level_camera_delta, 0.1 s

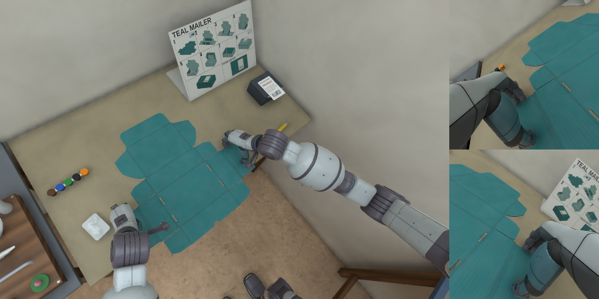R 196 926 409, 5 100 -5, -63 7 77, 75, tips 21 11 153, 30 105 155, 6 106 154. L -167 925 112, 6 100 -7, 63 -9 -77, 75, tips 21 -11 153, 30 -105 155, 5 -106 154. Base. Camera 950, 15 90 41, 99 -16 0

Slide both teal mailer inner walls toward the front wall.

R504503495499500500499t500500500i500500500m500500500 L503503496499500500499t500499500i500500500m500501500 B500500500
